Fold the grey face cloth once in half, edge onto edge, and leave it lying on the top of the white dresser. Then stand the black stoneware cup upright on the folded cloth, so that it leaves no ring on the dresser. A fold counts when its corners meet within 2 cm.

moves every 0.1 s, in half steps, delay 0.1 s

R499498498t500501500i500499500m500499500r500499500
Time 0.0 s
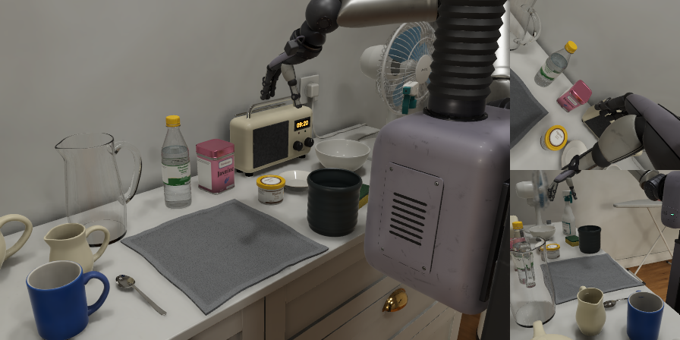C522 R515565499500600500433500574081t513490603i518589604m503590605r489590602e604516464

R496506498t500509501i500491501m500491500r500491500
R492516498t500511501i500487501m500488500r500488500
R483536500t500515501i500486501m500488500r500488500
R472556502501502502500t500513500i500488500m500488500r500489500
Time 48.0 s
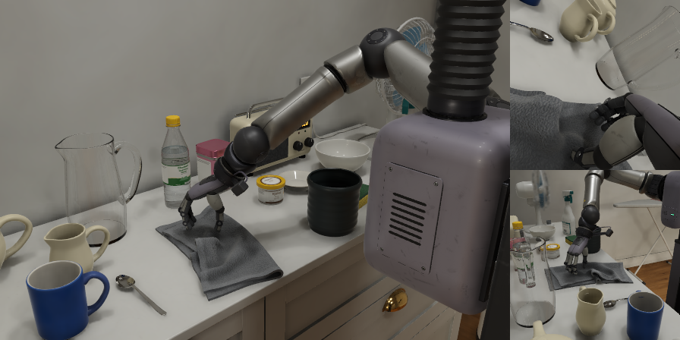C522 R474620466500600500403500526045t512510604i518568605m504568605r490568603e559536473

R457488526497546495500
R454498529497548495500e453514481
R456500527498546497500e453518481
R461500524499542496500
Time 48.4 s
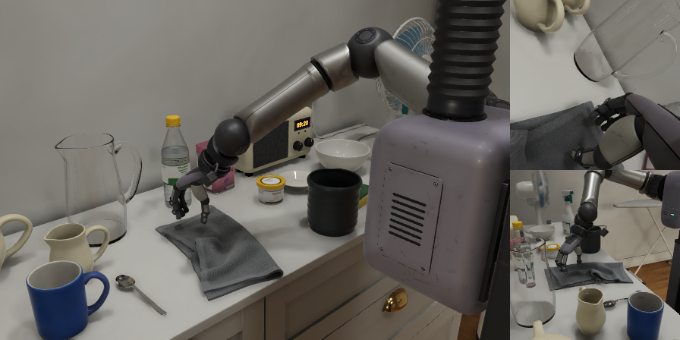C522 R466618471502600498414503550044t513511604i518568605m504568605r490568603e551538470

R469498519499534496500
R477498513501524497500
R487498506500514500500
hold
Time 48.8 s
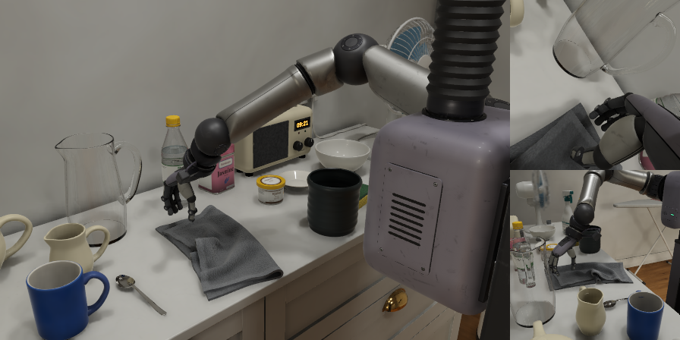C522 R462618474504600497423505564044t513511604i518568605m504568605r490568603e546539467

hold
hold
R499506498500502500500
R500514500500504500500
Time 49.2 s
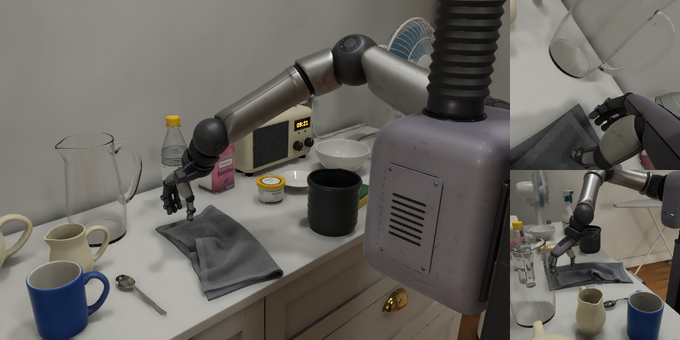C522 R462619474504600497424505565044t513511604i518568605m504568605r490568603e546539467

R500524500502506499500
R502530499502508499500
R503532498
R503528498501506502500
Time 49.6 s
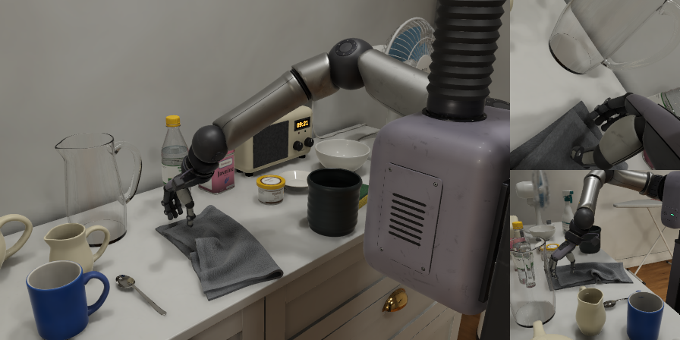C522 R462623474504600497426505568044t513511604i518568605m504568605r490568603e544542466

R502520499501506502500
R501514497
hold
hold
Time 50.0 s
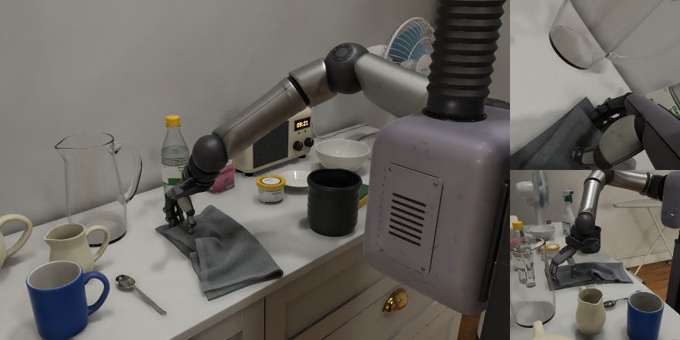C522 R462626474503600497428504569044t513511604i518568605m504568605r490568603e543543466

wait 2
Rt500505500i500495500m499496500r500495500
hold
Ri500495500r500495499
Rt500504500i500495500m500496501r500494499
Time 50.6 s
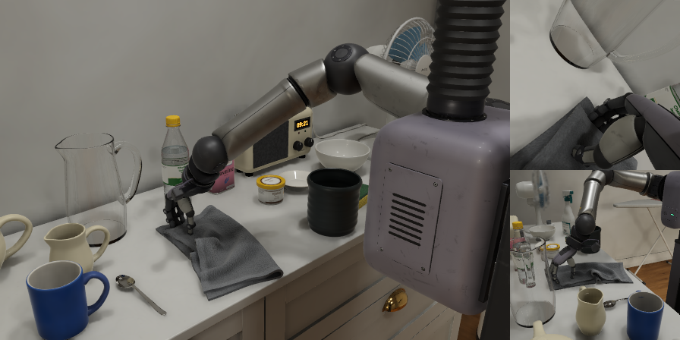C522 R462627474503600497428504569037t513515604i518564605m503564605r490564603e543543466

Rt500504500i500495500m500496501r500495500
Ri500496500m500496500r500495500
Rt500504500i500496500m500495500r500496500
Rt500504500i500496500m500495500r500495500
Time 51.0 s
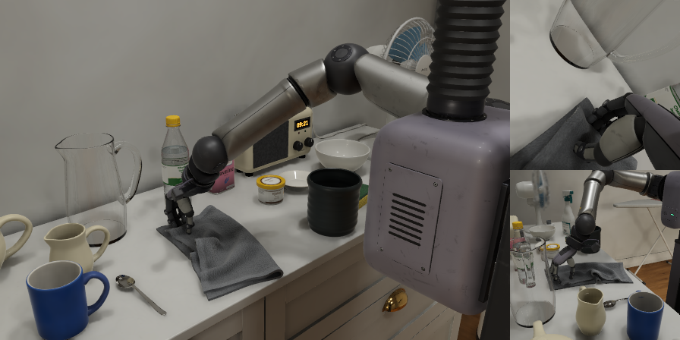C522 R462627474503600497428504569029t513518604i518559605m503560605r490558602e543543466

Rt500504500i500496500m500495500r500495500
Rt500504500i500495500m500495500r500495500
Rt500504500i500495500m500495500r500495500
Rt500504500i500495500m500495500r500495500
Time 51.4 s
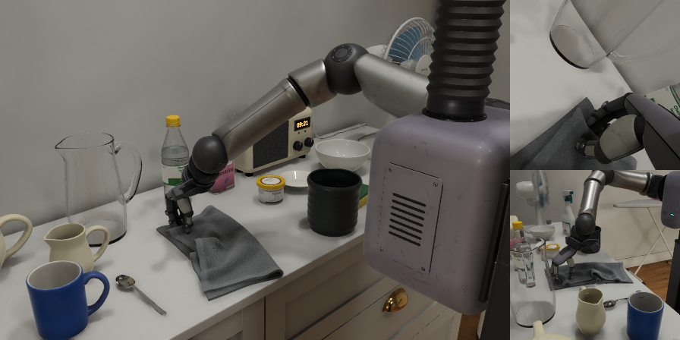C522 R462627474503600497428504569019t513522604i518554605m503554605r490552602e543543466

Rt500504500i500495500m500495500r500495500
Rt500505500i500495500m500495500r500495500
Rt500505500i500495500m500495500r500495500
Rt500505500i500495500m500494500r500495500
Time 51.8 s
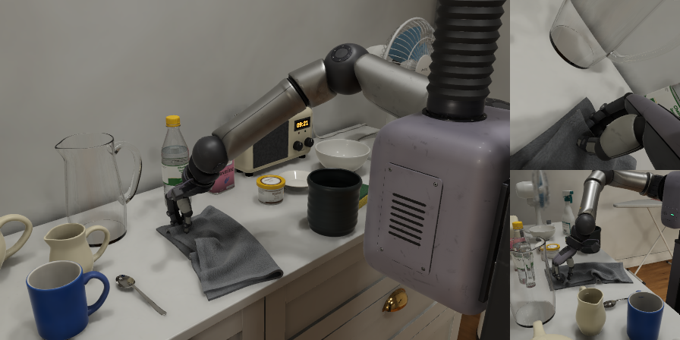C522 R462627474503600497428504569009t513527605i518548606m503548606r490546602e543543466

Rt500506500i500494500m500494500r500495500
Rt500507500i500493499m500494500r500495500
Rt500508499i500492498m500493499r500496500
Rt501512496i499492497m501495497
